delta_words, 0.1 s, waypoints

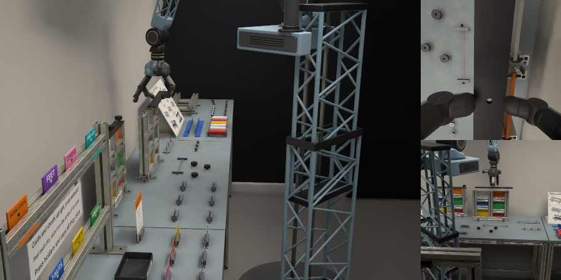R -240 503 2375, -3 100 0, -100 -3 6, 30, tips 0 -29 158, 30 95 177, 0 24 161, -30 106 171. Base. Camera 1621, 0 28 96, 100 -1 0

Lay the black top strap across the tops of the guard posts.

R left 24 down 2 near 16 tipaway 0 close 14t500504498i500500500m500492496r500502499 B501500500
